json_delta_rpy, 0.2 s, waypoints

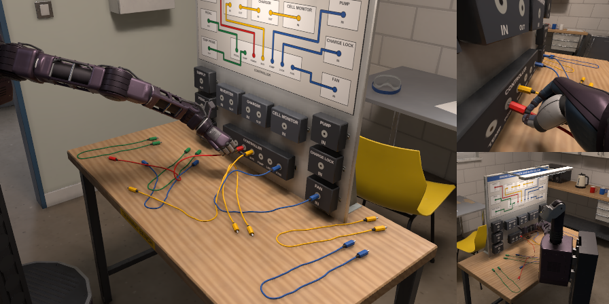R 376 -743 899, 51 -32 -80, -53 -85 0, 1, tips 13 29 104, 13 48 105, 5 36 62, -8 34 55, -18 33 50. Base. Camera -874 -1246 1568, 82 34 -45, 39 -92 0

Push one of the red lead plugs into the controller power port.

{"arm": {"position": {"x": 4.3, "y": -3.0, "z": 2.3}, "rotation": {"roll": 0.0, "pitch": -0.1, "yaw": 0.0}, "grip": 0.00, "thumb": {"thumb_x": 0.0, "thumb_y": 2.2, "thumb_z": 0.0}, "index": {"index_x": 1.0, "index_y": -5.0, "index_z": 0.0}, "middle": {"middle_x": 0.0, "middle_y": 0.0, "middle_z": 0.1}, "ring": {"ring_x": 0.0, "ring_y": 0.0, "ring_z": 0.2}, "little": {"little_x": 0.2, "little_y": 0.0, "little_z": 0.0}}}
